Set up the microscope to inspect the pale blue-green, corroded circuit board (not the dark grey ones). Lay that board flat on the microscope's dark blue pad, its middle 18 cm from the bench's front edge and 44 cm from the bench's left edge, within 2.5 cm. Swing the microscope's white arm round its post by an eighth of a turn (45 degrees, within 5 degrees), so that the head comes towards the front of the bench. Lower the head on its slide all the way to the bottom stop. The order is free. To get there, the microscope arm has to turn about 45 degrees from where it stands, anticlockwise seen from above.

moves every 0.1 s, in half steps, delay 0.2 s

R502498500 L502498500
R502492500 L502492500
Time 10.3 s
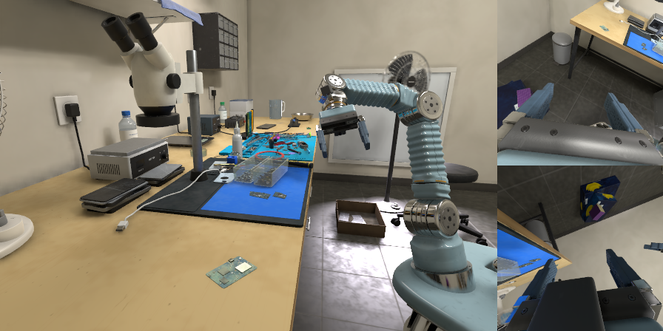C517 R561546428502562421595476483094e636526489 L637539323419558493487494599094e724528392

R500478500e500482500 L500480500e500482500
R500462500e500464500 L500464500e500464500
R502450500e500454500 L502450500e500454500
R502446500e498456498 L502444500e498456498
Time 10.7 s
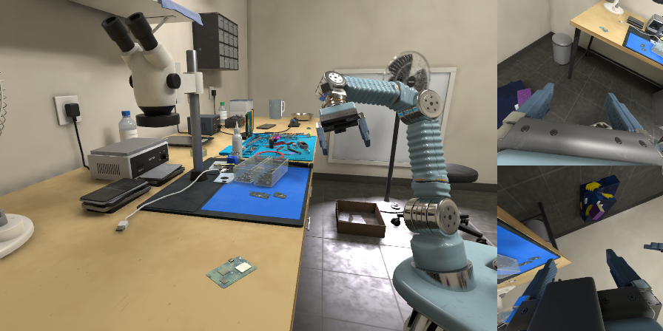C517 R561542428502562421595475483094e636522489 L637534323419558493487494599094e724525392

R502448500e498458500 L500448498e498456498
R500456500e500458500 L500456498e500458500
R500458500e500458500 L502460500e502458502
R502466498e502458502 L502468500e504460504
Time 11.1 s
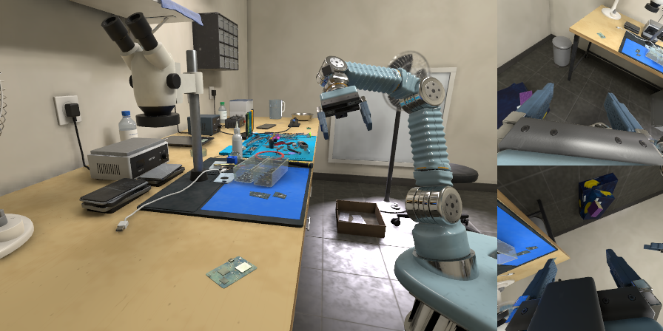C517 R561531428502562421595475483094e636513489 L637524323419559493487494599094e723515392

R502482498e504474502 L502482500e504476502
Le502492502
hold
hold
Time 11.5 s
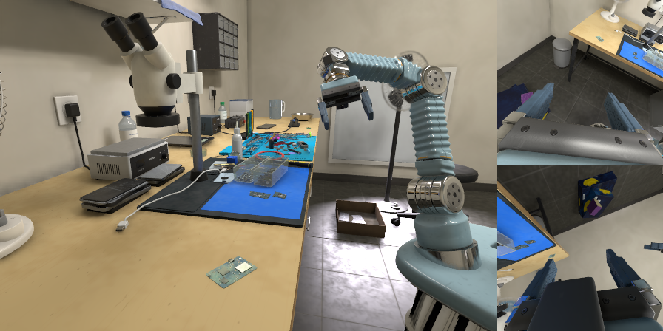C517 R561528428502562421595475483094e636507489 L637520323419558493487494599094e724510392

R496498494502496506500
R491502484501492514500
R479506469503486526500
R470510455504480538500
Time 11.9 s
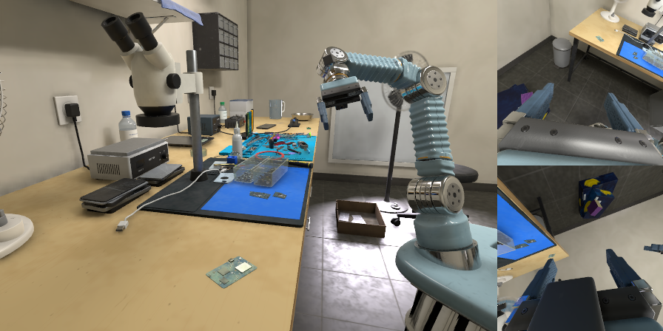C517 R559528427501562422597480486094e635507489 L637520323419558493487494599094e724510392

R463514442508474548500
R459516436509470555500
R455516434509468556500
R455516434511468557500
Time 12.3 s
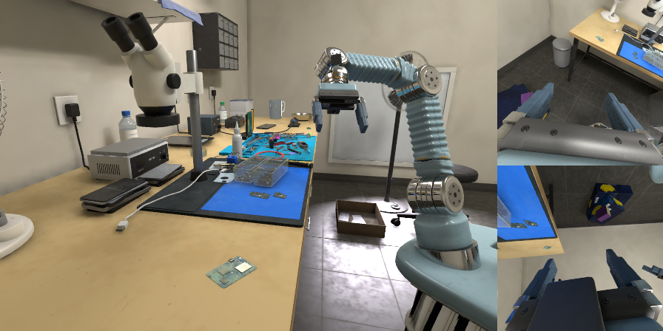C517 R552531415494566425599513504094e629507486 L637520323419558493487494599094e724510392

R455516434513468557500
R455514434515468557500
R455514436515466555500
R457514434518466553500
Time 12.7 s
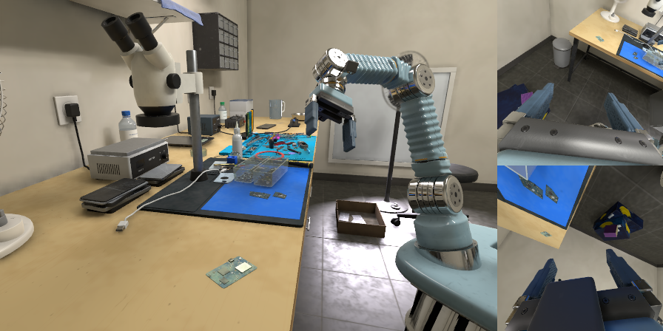C517 R542536401485569429582549530094e621506480 L637520323419558493487494599094e724510392

R455516436520466553500
R455516434520466553462
R455516434522464553500
R455516434524464551500
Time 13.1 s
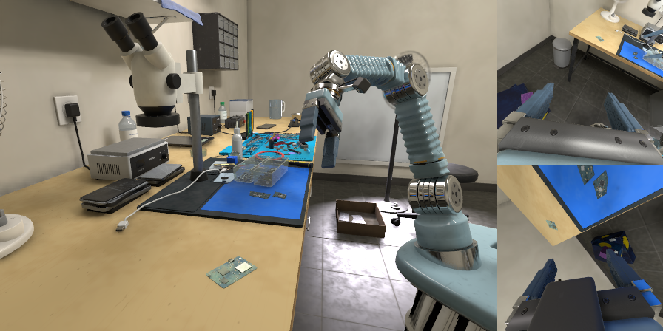C517 R532540387476571433546569556094e612506471 L637520323419558493487494599094e724510392

R455516434526464549500
R455514436526466549500
R455514436528464549500
R455514434530464547500
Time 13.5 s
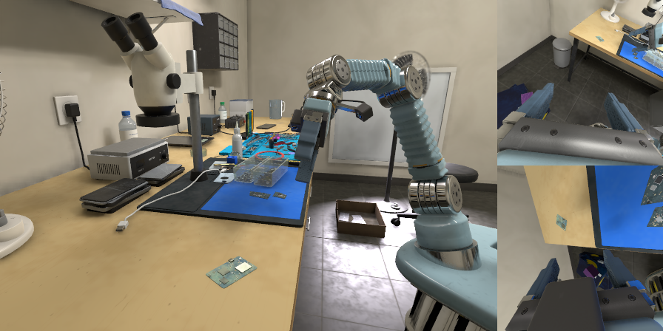C517 R522544373467572439503565576070e603508460 L637520323419558493487494599094e724510392

R455516434530464545500
R457514438530464543500
R455514436534464544500
R455514436534466544500
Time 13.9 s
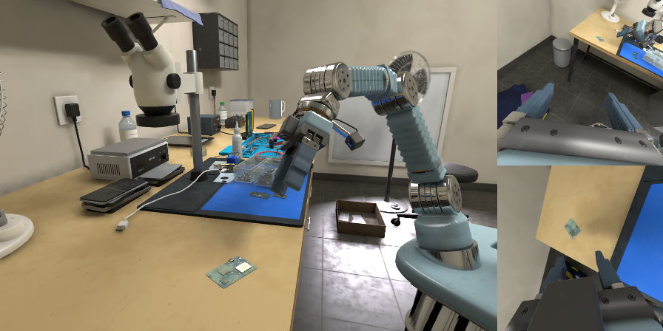C517 R512548359459573445463541583056e594513446 L637520323419558493487494599094e724510392

R461514442530468537500
R468510454527472531500
R475506469519482523500
R485502481511490515500
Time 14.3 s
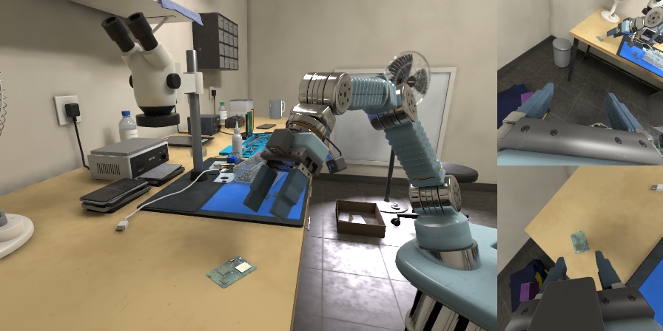C517 R504551346451572451436508576056e588521432 L637520323419558493487494599094e724510392

R494498492506496506500
R500496498502498502500
hold
hold
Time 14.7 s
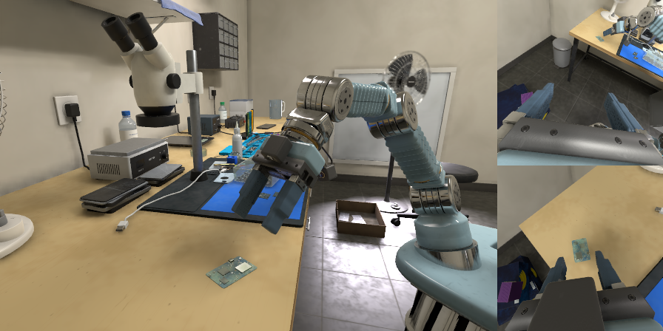C517 R502552343449572453432500573056e586524428 L637520323419558493487494599094e724510392

hold
hold
R502496502
R502494502
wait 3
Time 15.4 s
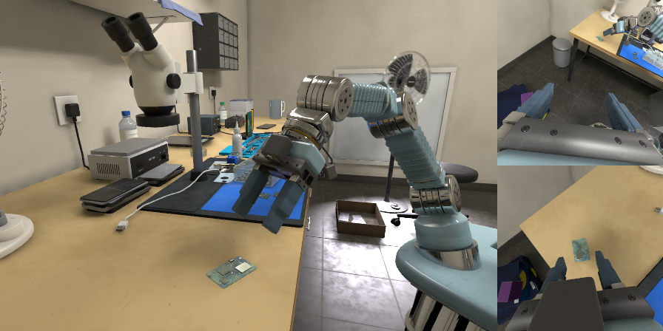C517 R502552344449572453432500573056e586523428 L637520323419558493487494599094e724510392

R494504496
R487514487
R477526479498498502500
R471532473496496502500
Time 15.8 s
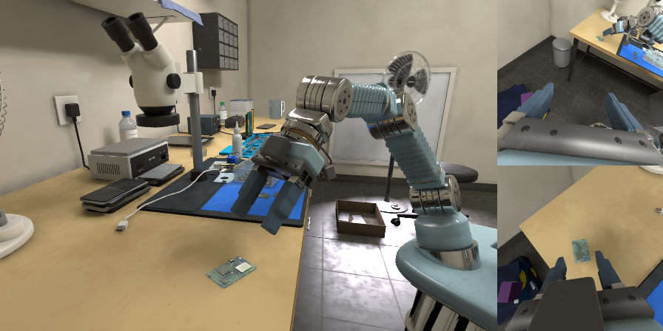C517 R500553342449572453432500573056e585525426 L637520323419558493487494599094e724510392

R469536473498496502500
R471534473498496502500
R481530479
R488526489498500502500
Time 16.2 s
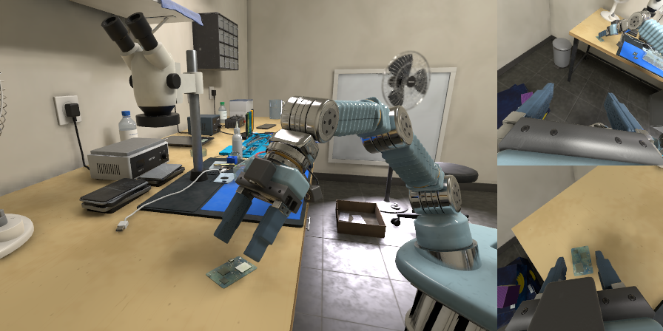C517 R494561336450571450430500571056e580533420 L637520323419558493487494599094e724510392

R496516498
R500508500
hold
hold
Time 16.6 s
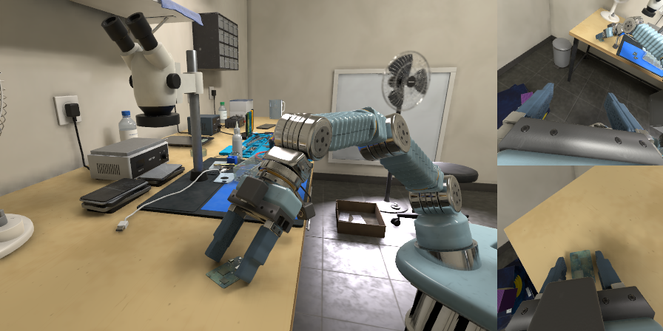C517 R493565335449570450430500571056e579535420 L637520323419558493487494599094e724510392

R500502500500500500480
hold
hold
hold
R502500502
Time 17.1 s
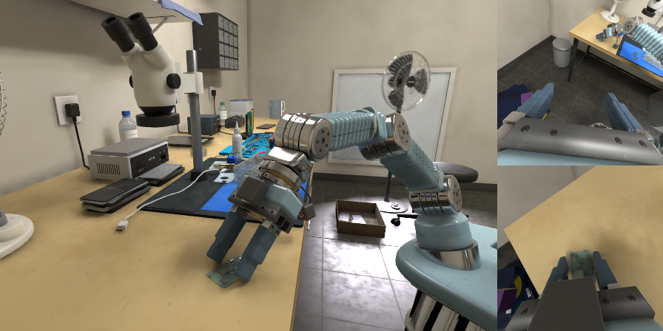C517 R493565335449570449430500571041e579535420 L637520323419558493487494599094e724510392

R502492502500500498494
R504480504
R508466506
R512460509
R508474506
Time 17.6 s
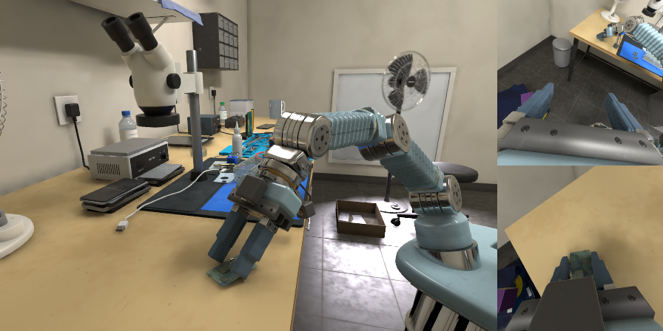C517 R493563335450570450430501571041e580535420 L637520322419559493487494599094e724510392

hold
hold
R499496520502506500500
R496496540502512500500
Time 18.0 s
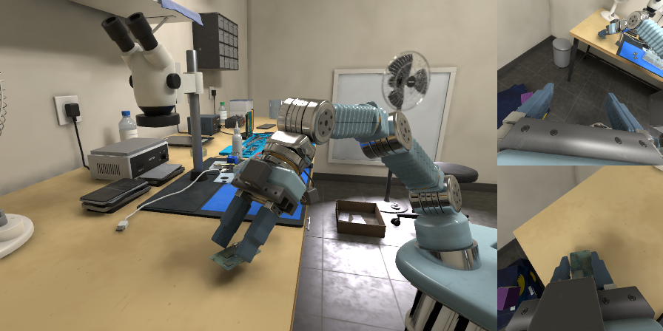C517 R494559336450570450430501571041e580534420 L637520323419558493487494599094e724510392

R491494566500520498500
R486496587502528498500
R485494603502534498500
R485494607502536498500
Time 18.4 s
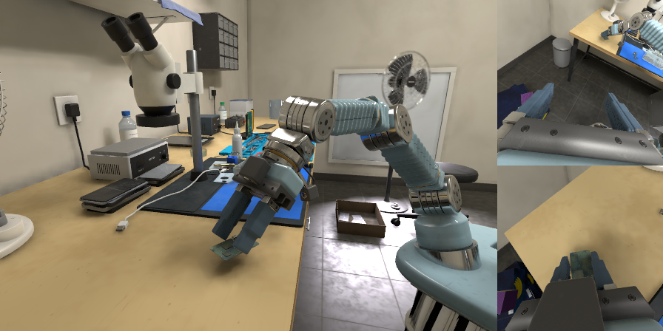C517 R492559346445571456438501578041e583526427 L637520323419558493487494599094e724510392

R483494605500534500500
R483496603500534500500
R485494603500534500500
R485496601502534502500
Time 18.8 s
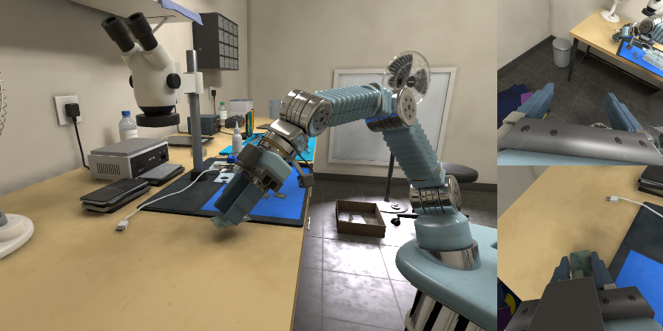C517 R488559368436571471460501591041e589519436 L637520323419559493487494599094e724510392

R488502596500528502500
R488510584500522502500
R491518562
R496522536
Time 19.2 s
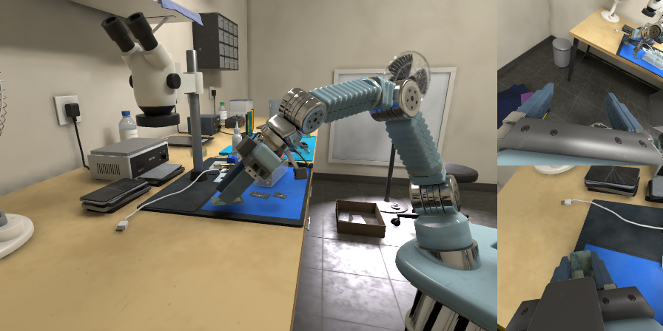C517 R485559389430570486481501598041e593514442 L637520323419558493487494599094e724510392

R499516518500502500500
R502508506
hold
R502498500500500500516
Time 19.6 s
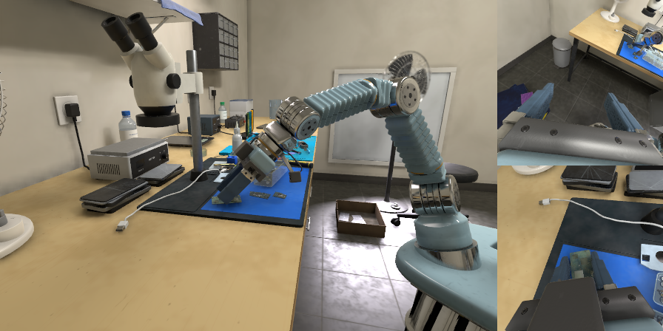C517 R484564396430570489485500599041e594514444 L637520323419559493487494599094e724510392

hold
hold
hold
hold
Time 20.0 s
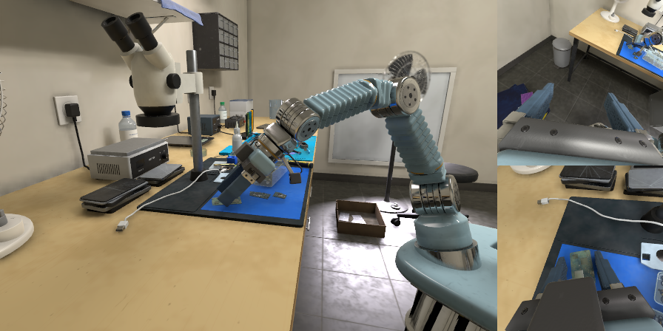C517 R484564396430570489485500599057e594514444 L637520323419558493487494599094e724510392

hold
R502490500500500502500
R504478502500500504500
R502456504499502512500
R494436506499504522537
R482420507499508532500
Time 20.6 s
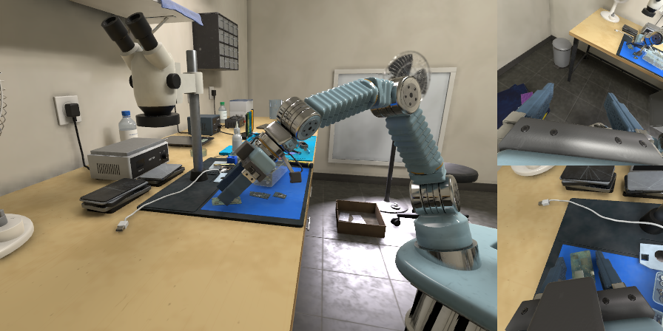C517 R484561396428569489485500599057e595513445 L637520323419559493487494599094e724510392

R471414511496510540500
R461406510496510544500
R455404510496510544500
R453404510496510542500
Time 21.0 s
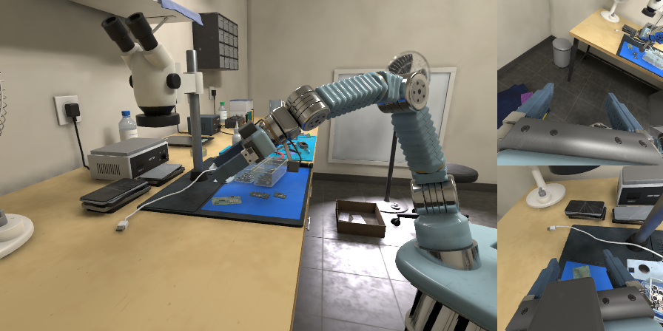C517 R480545398413549493491499600094e600511442 L637520323419559493487494599094e724510392

R455410510496508538500
R468432507497506528500
R480456503499504518500
R492478502
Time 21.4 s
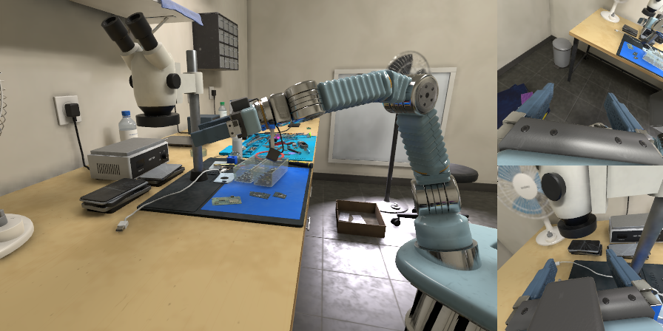C517 R470526400403523497497500600094e600512435 L637520323419558493487494599094e724510392

R498490504
hold
hold
R484498499
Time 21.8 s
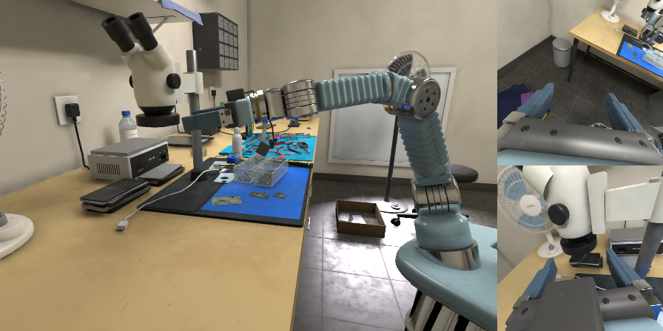C517 R468522400402518498498500600094e599513433 L637520323419558493487494599094e724510392

R464496498498500498500
R446496497498500496500
R440494499
R442496499
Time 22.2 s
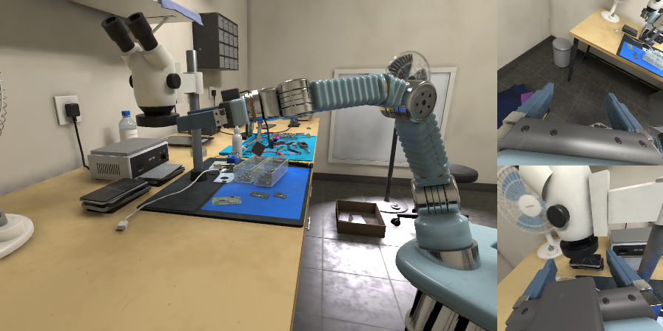C517 R463522400402519499499501600094e592518433 L637520323419558493487494599094e724510392

R450496500500500500500
R466496500
R482496501
R494494502
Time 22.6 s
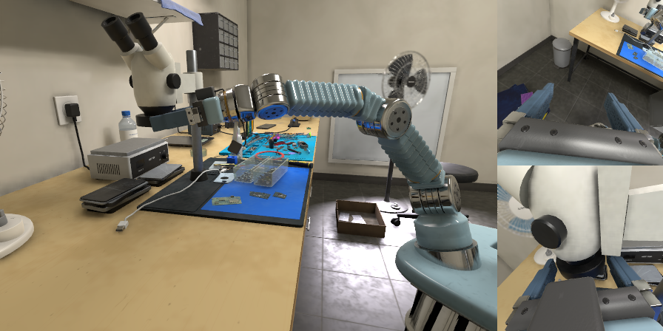C517 R451523399402520499499501600094e579529431 L637520323419558493487494599094e724510392

hold
hold
hold
hold
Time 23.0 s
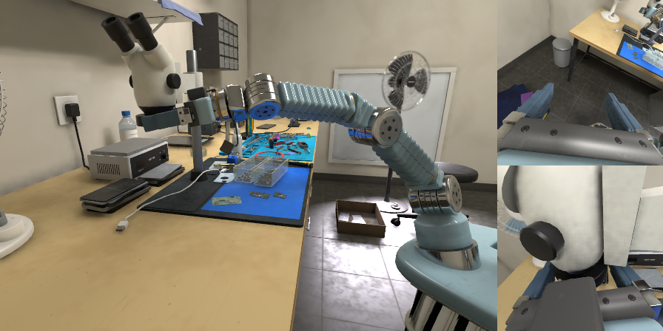C517 R449522399402520499499501600094e578530431 L637520323419558493487494599094e724510392

hold
R504496498
hold
hold
hold
R502496502500500500484
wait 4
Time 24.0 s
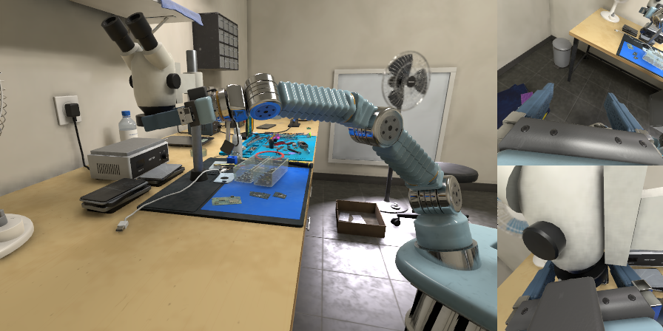C517 R449522399402520499499501600094e578530431 L637520323419558493487494599094e724510392

hold
R502496498
hold
R504496496500498500500
R510496494500492500500
R523496489500482500500
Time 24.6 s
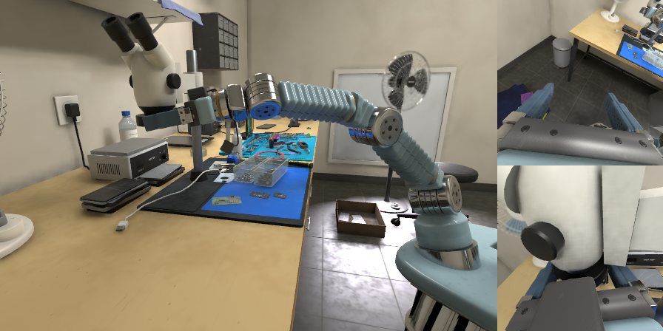C517 R449522400402520499499500600088e578530431 L637520323419559493487494599094e724510392

R535496486500472500500
R541498486500468500500
R543498488500468500500
R542500492500468500500
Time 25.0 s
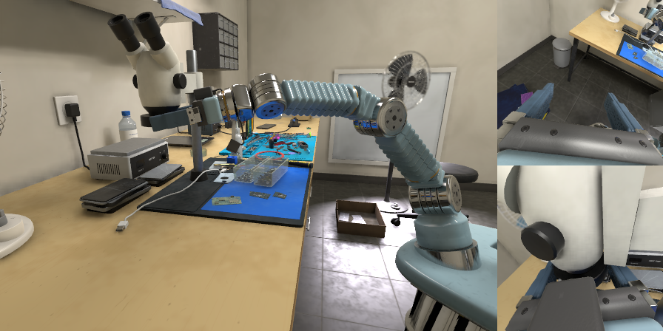C517 R454522398403520484484500599088e585521440 L637520323419558493487494599094e724510392

R542500494500468500500
R542500496498470500500
R542500498498470500500
R542500500498470498500 L502498500
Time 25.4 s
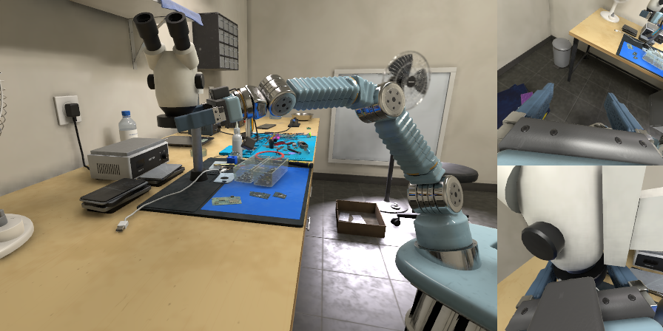C517 R464522396411520460459500591088e587517457 L637520323419558493487494599094e724510392

R542500502500470498500
R542500504500470500500
R540504506498472500500
R532512503498480500500
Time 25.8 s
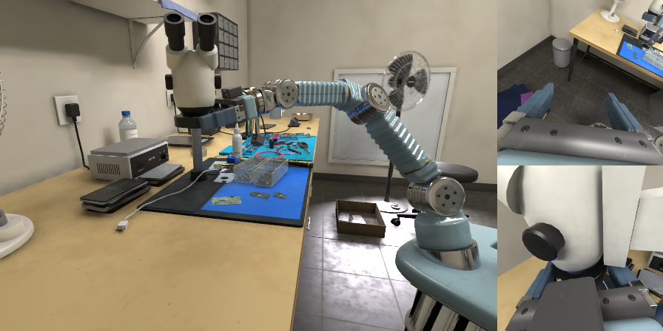C517 R472522397423520440439500579088e585522475 L637520323419559493487494599094e724510392

R518526501498490500500
R510536498
R506540496500500498500
R504536496
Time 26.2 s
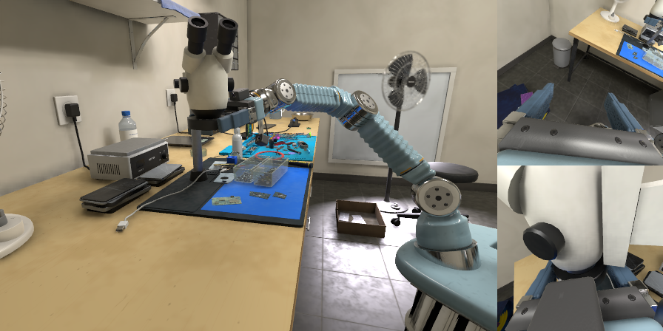C517 R477525398431519430429500570088e583527483 L637520323419559493487494599094e724510392

R504532496
R504526498
R504518498
R504512498
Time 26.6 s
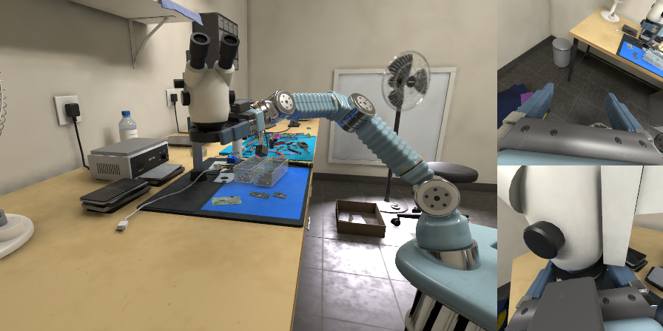C517 R477531398431518429428500570088e583528485 L637520323419559493487494599094e724510392

hold
hold
R502510496502502496510
hold
R502508498
